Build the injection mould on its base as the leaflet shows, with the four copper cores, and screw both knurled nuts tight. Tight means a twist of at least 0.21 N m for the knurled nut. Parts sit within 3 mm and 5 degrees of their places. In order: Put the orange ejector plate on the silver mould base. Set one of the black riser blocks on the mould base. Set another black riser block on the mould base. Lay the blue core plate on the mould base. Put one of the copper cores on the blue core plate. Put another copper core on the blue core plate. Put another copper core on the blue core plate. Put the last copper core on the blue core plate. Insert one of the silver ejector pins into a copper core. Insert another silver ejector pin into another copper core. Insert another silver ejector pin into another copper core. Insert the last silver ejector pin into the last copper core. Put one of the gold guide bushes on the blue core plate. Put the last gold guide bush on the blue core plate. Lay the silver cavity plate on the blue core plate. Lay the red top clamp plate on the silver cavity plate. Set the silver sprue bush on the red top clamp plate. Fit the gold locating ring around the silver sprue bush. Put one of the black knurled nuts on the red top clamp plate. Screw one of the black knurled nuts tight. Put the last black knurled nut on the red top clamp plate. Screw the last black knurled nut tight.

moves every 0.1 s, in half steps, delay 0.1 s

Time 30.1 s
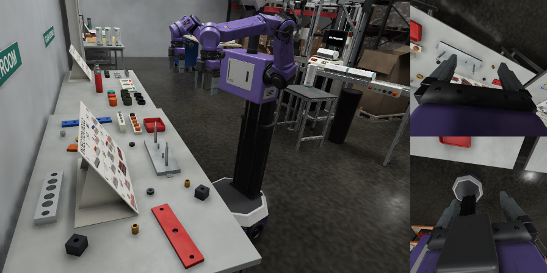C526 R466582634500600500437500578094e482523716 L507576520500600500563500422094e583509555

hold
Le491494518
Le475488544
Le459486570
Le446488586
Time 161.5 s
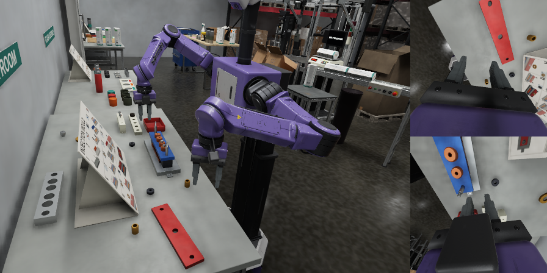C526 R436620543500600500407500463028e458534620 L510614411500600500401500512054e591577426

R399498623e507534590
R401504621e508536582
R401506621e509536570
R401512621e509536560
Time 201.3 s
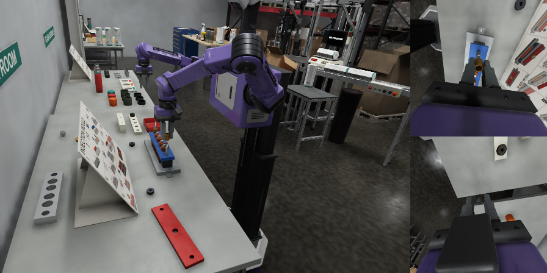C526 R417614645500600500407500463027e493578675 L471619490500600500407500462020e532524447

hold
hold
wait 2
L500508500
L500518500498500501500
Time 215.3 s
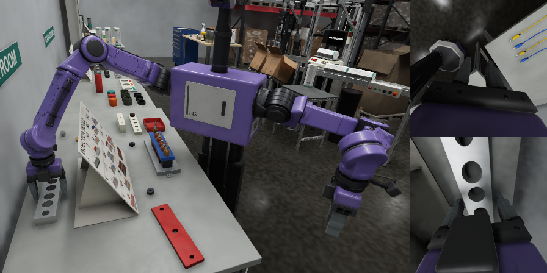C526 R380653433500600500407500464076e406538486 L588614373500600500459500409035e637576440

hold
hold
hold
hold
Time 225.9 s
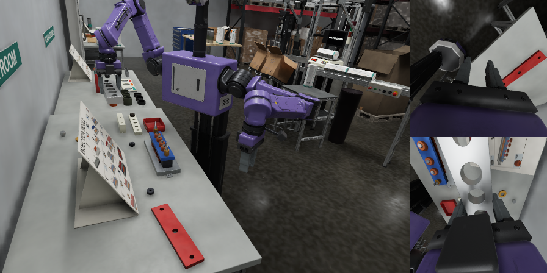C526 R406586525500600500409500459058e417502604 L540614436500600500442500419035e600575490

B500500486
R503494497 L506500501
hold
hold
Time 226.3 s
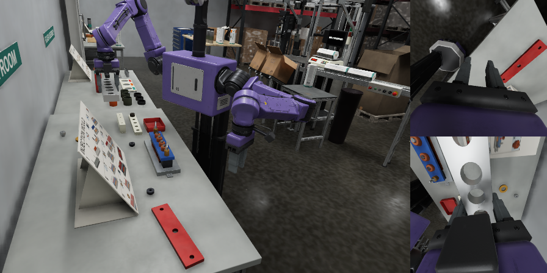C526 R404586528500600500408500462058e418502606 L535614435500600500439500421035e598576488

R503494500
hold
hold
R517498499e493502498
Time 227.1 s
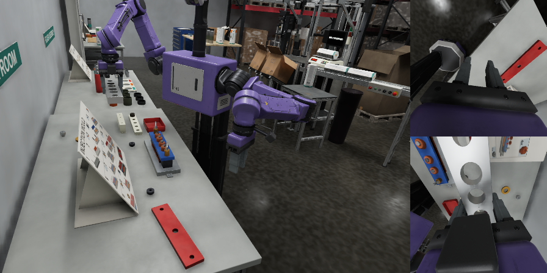C526 R412589526499600501408500462058e415503604 L536614435500600500439500421035e598576488

R632536471e470522452
R638542472e495514437
R640546472499500498500e523506427
R640552472e545500419
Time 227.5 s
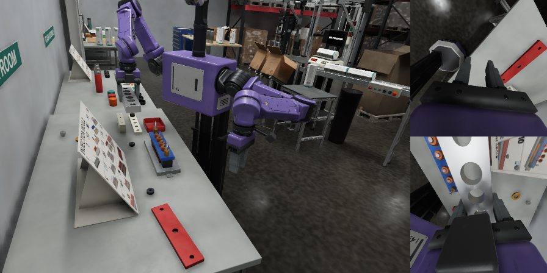C526 R431595521499600501407499462058e413505595 L536614435500600500439500421035e598576488

R639556473
R633564473
R625572475
R603576480
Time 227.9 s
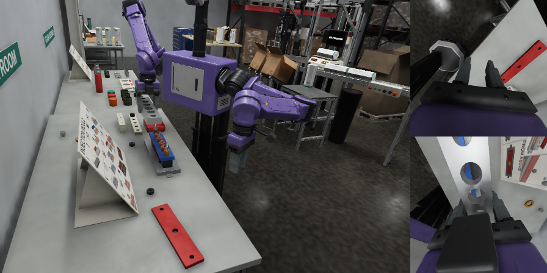C526 R452605517499600501407499462058e423505582 L536614434500600500439500421035e598576488

R577574486
R548562492
R524548498
R508532501
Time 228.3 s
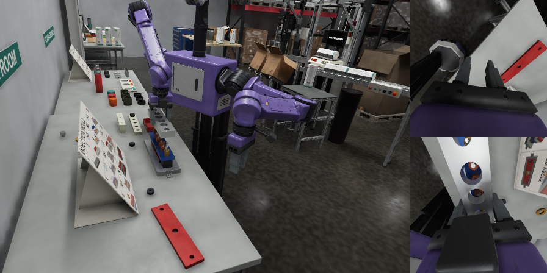C526 R462616515499600500408500462058e430508572 L536614434500600500439500421035e598576488

R501520502
R498512501
R498508501
hold
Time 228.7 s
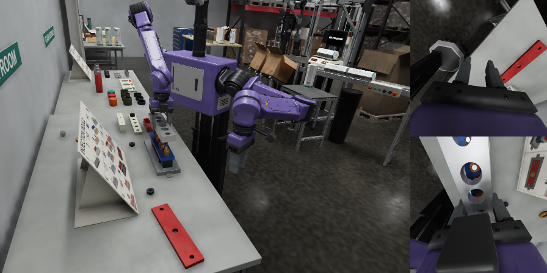C526 R462620515500600500407500462058e431509570 L536614434500600500439500421035e598576488

hold
R501496502
hold
R501494502
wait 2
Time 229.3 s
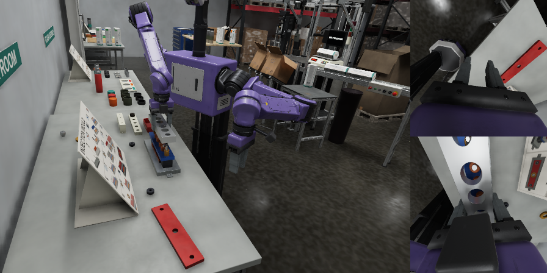C526 R462620515500600500408500462058e431510570 L536614434500600500439500421035e598576488

hold
hold
R500494503
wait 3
R500504500497502500500
R499514498
R499528498
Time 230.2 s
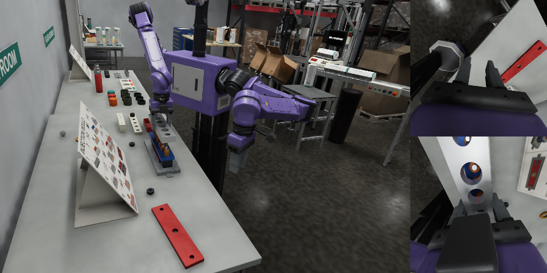C526 R462621515500600500407500462058e431509570 L536614434500600500439500421035e598576488

R500536500
R500540500
R500540500
R501532502
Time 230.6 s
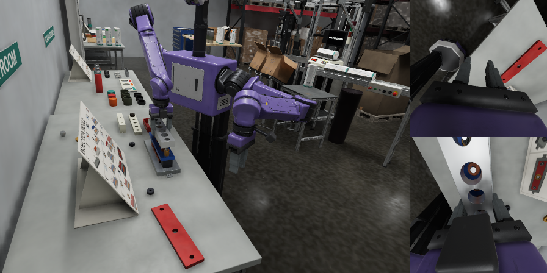C526 R462628515500600499407499463058e433512566 L536614434500600500439500421035e598576488

R501526502
R500526503
R500528503
R501528502
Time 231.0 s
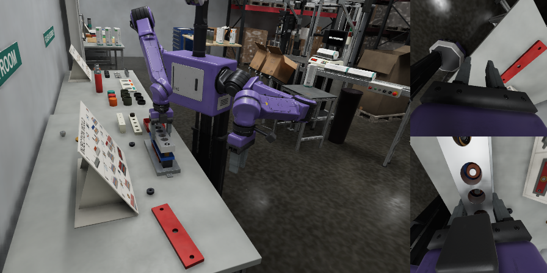C526 R462633515500600499407499463058e435514563 L536614435500600500439500421035e598576488

R500524500
R500516500
R500510500
R501504502
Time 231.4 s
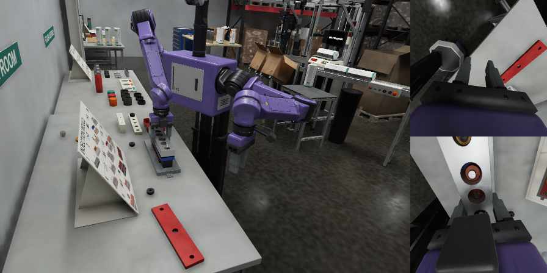C526 R462637515500600499407499463058e436516561 L536614434500600500439500421035e598576488

hold
hold
hold
hold
R500502500497500500514 L488504492500502500540
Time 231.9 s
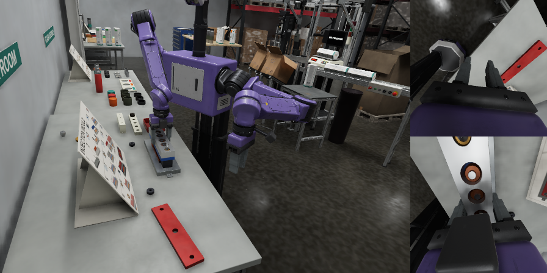C526 R462637515500600500407500463058e436516560 L536614434500600500439500421035e598576488

R500498500 L472508482500504500540
R500484500e488494510 L445518462500508500534
R498468501e481486521 L424526446500512500500
R491448505e473478533 L405534433500518500500
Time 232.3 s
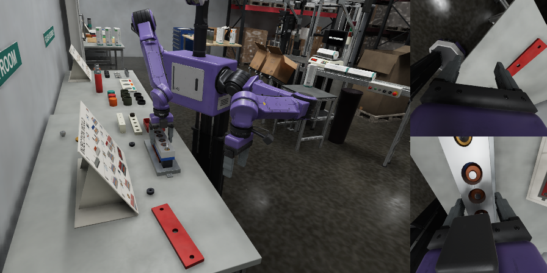C526 R462637515500600499407499463072e436516561 L533615432500600501438501422076e596571485

R481436511e470470545 L393540425497522500500
R457430523e456464563 L388546421496526501500
R433430538e443462578 L384552419497528503500
R407434551 L382556421497530503500
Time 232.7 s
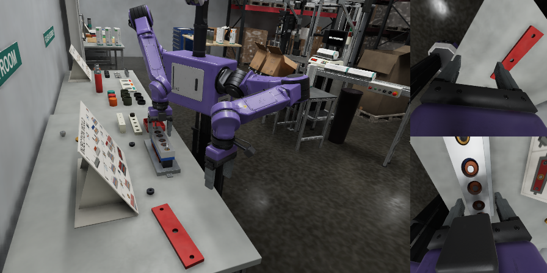C526 R458627517500600498407499463072e429510570 L516622420501600501429502429076e576550472

R391440559502500499500 L384562422497530503500
R381446567 L388570427497528503500
R377450571 L395576433497526503500
R375454572 L415578448497520503500
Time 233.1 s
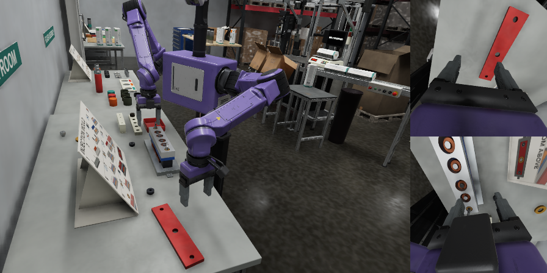C526 R442617525500600498407500463072e417506586 L500631408501600501419502441076e553552464

R374456571 L437574461497516503500
R372460572 L462562477e447550489
R374462573e443522625 L481548487
R372464575e431544630 L492534494
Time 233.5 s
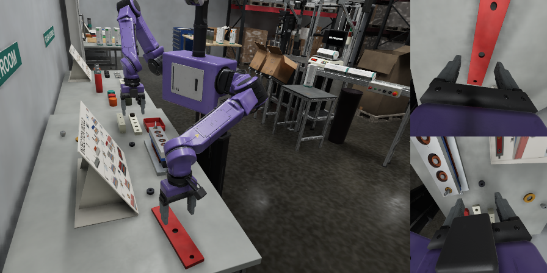C526 R423611535501600498407500463072e408507606 L490642402501600501415501448076e541560462

R372466575e419570637 L497524497498502501500
R369466574e415596638 L497516500
R368468573e412626635 L500512500
R368470573e413660627 L500508500
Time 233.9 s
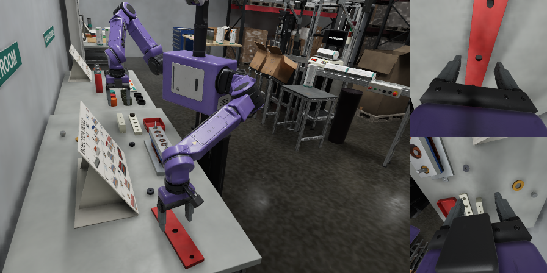C526 R404605546501600498407500462072e395519627 L489646402500600500414500448076e541562462

R368472573e423684611
R367474574e442688593
R368476573e464670569
R380478565e480636545
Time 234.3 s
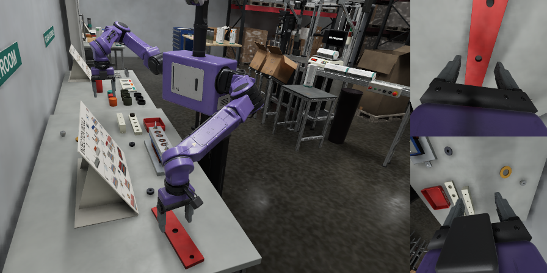C526 R385600557501600498407500462072e384547643 L489646402500600500414500449076e541562462

R397482557e490600526
R422486544e496564514
R443490534e498542507
R459492523
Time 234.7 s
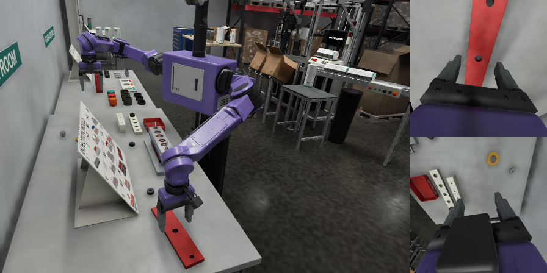C526 R371597564501600498407500462072e383559647 L489646402500600500414500449076e541562462

R471494519
R481496511
R489498506
hold
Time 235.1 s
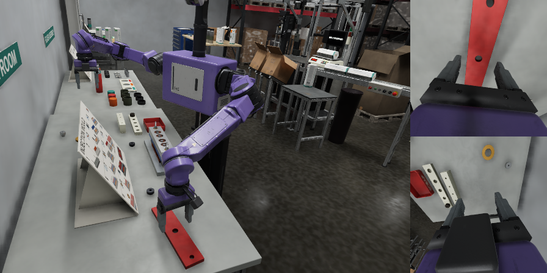C526 R365596568501600499407500462072e383563647 L489646402500600500414500449076e541562462

R498500501
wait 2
L498514501
L500528503
L500538503
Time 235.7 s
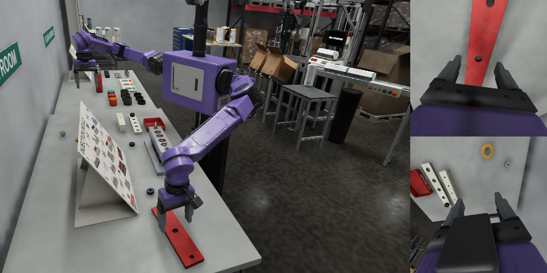C526 R365596568500600499407500462072e383563647 L489647402500600500414500449076e540563462

L500540500
L500532500
L500526500
L500518500
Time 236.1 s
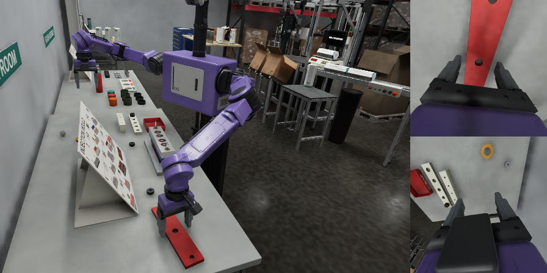C526 R365596568500600499407500462072e383563647 L489653402500600500414500449076e539566462

L500514500
hold
L500504500
hold
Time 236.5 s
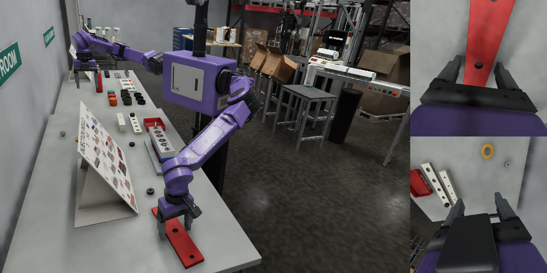C526 R365596568500600499407500462072e383563647 L489655402500600500414500449076e538567462

hold
L500500500501500502460
L500500500501500502460
L500500500500500500460
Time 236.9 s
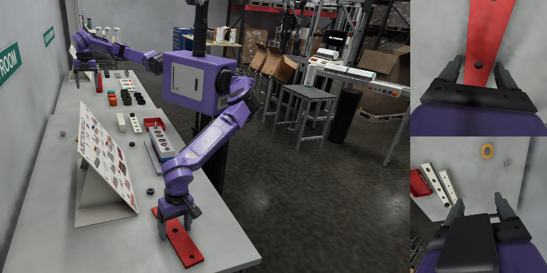C526 R365596568500600499407500462072e383563647 L489655402500600500414500449058e538567462

L500500500500500500490
L500500500500500500490
L500500500500500500490
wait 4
L500482500
L500462500
L500438503
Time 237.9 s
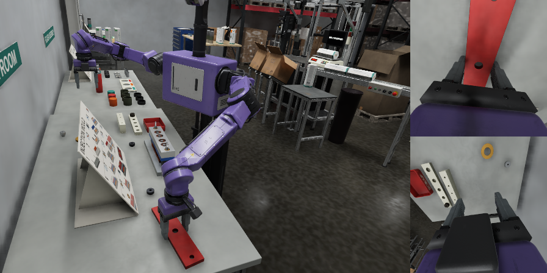C526 R365596568500600499407500462072e383563647 L489655402500600500414500449058e538567462

L498420510
L493412532
L486412558
L479418590500502500500e557436512
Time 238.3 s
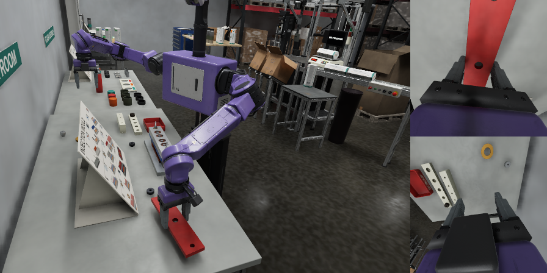C526 R365596568500600499407500462072e383563647 L489644404500600500414500449058e541561462

L472424614500504500500
L468430630500506500500
L467434639502506499500
L465440643502508499500
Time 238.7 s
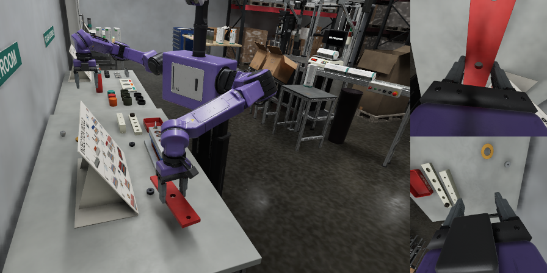C526 R365596568500600499407500462072e383562647 L484632423500600499413499450058e552548465

L465446646
L465450649503508500500e518458519
L465452649501508502500e510460518
L465454649501508502500e498462517
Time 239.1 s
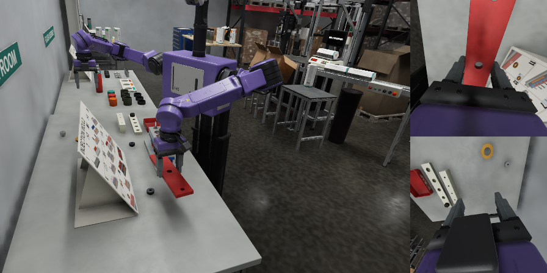C526 R364596568500600499407500462072e383562647 L479624445500600500412500453058e555541468

L465458649500508500500e487458519
L465462649502508499500
L464464651502508499500
L464466651
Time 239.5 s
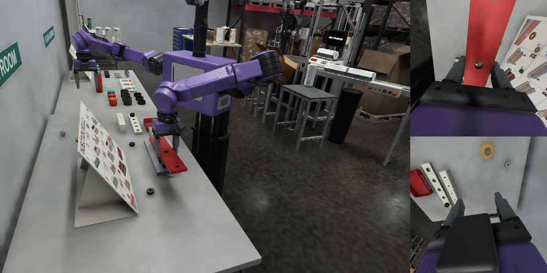C526 R365596568500600499407500462072e383563647 L473618467500600500410500457058e552535471

L464468651500506500500
L464472651500506500500e441454526
L464476651500508500500
L463484653
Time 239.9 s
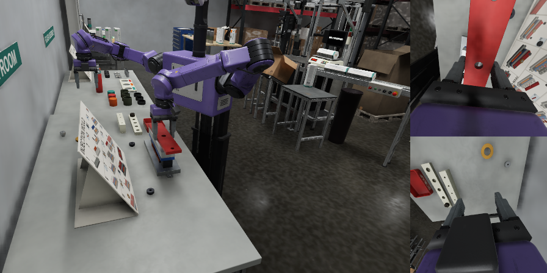C526 R365596568500600499407500462072e383563647 L467614489500600499409500459058e544527475

L465492649503506500500
L470506634
L475520611503504500500
L484530575
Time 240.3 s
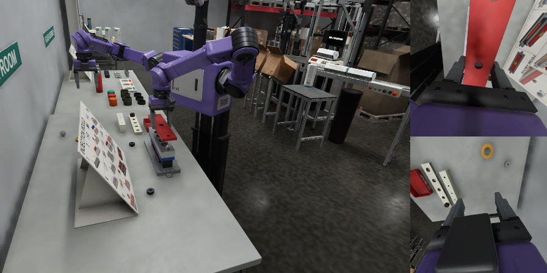C526 R364596568500600499407500462072e383563647 L462614510500600500408500462058e532521480

L492534543
L497528518e473512499
L498522507500500500500
L500514503
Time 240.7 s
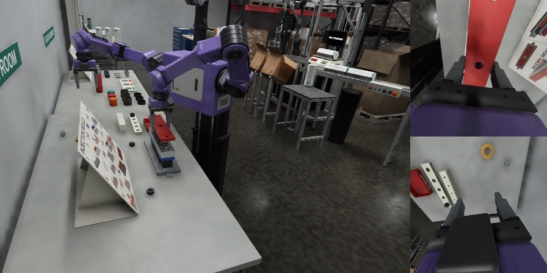C526 R364596568500600499407500462072e383563647 L461619515500600500407500462058e526521482

L500510503
hold
hold
hold
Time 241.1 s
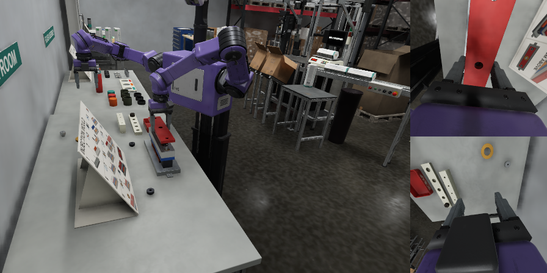C526 R364596568500600499407500462072e383563647 L461621515500600500407500462058e525523481

L502498499
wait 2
L501506502
L501516504500502500500
L503528503
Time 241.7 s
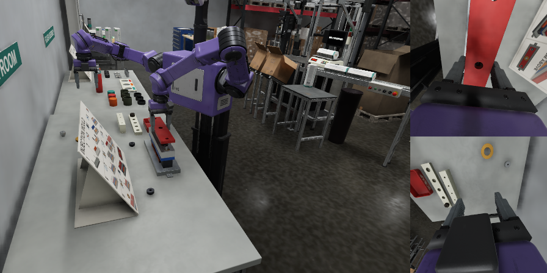C526 R364596568500600499407500462072e383563647 L461622515500600500407500463058e524523481

L503534503
L501532502
L501528502
L500522500
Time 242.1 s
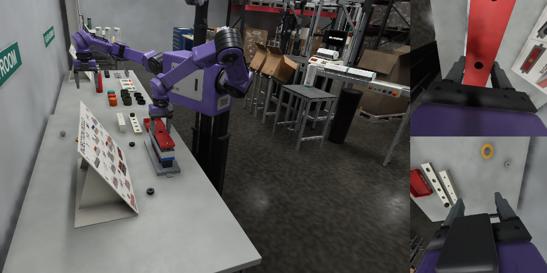C526 R364596568500600499407500462072e383563647 L461627515500600500407500463058e521525481

L500518500
L500516500
L501512502
hold
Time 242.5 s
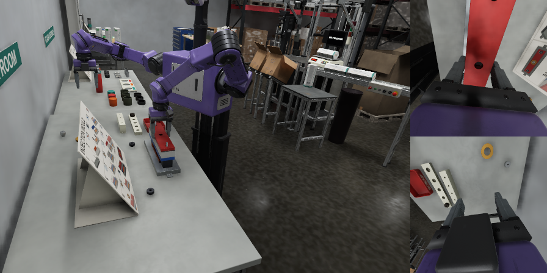C526 R364596568500600499407500462072e383563647 L461630515500600500407500463058e519526481

hold
hold
R489510493500500500469 L500502500498500501514
R476524486e494486487 L500500500
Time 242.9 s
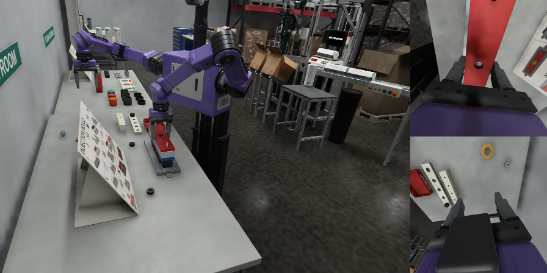C526 R364596568500600499407500462058e383562647 L461631515500600500407500463072e519526481

R456548472e488476476 L502486499e512498495
R438568460e484468462 L505470496
R424586449e479460447 L516454482
R416596445e475460432 L533448462
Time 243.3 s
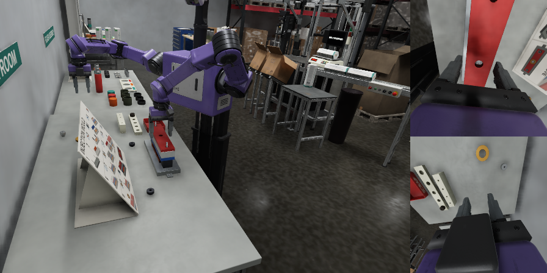C526 R358603564501600500407501463041e382559645 L462628515499600499407499463072e520525480

R414604444500500503500e473466421 L557448437
R416610445 L577454418
R420616447 L591462404
R426618452 L599470394
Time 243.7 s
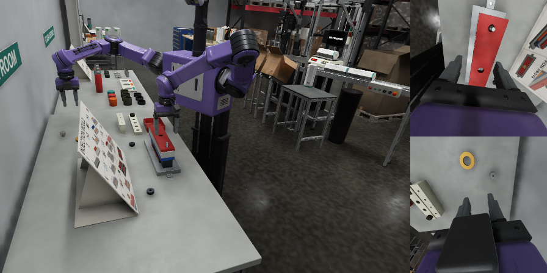C526 R345619555501600500407501463041e378553633 L470621506499600499407499463072e534524478

R441610460 L603476392e663544490
R456598472 L604480390e661560497
R473578483 L604484390
R485558492 L606486389
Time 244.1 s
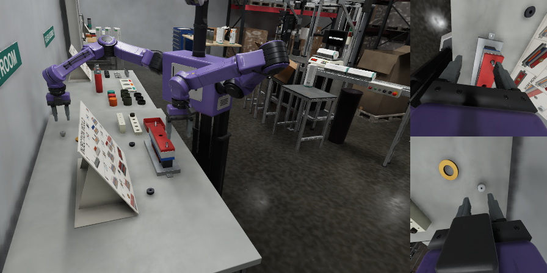C526 R336635549501600500407501463041e375553620 L485617489498600500407498463072e560529476

R495538497 L606490389e636598523
R499526498 L605492392500500497500e623628523
R500516500 L604494390e608652524
R500512500 L606496389e590654530
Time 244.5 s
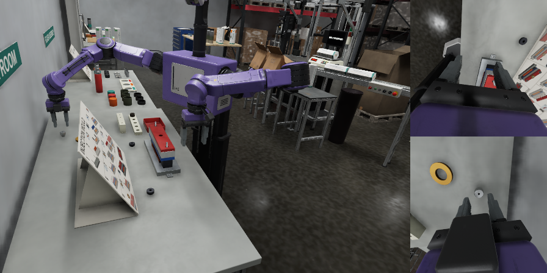C526 R335642549500600500407500463041e374556617 L500614473498600500407498463072e582544478

L606498386
R500504500 L609498387
R500502500500502500500 L609498387
L606498389
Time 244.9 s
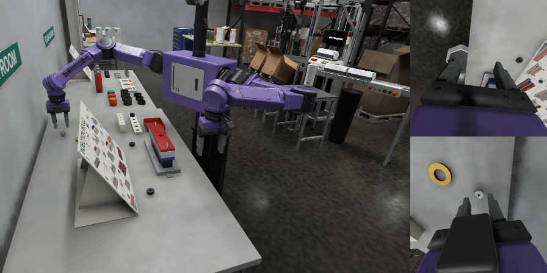C526 R335643549500600500407500463041e374556616 L518614454498600501407499463072e596570485

L596500400
L584502413
L564502434e509508511
L547500450e505502506
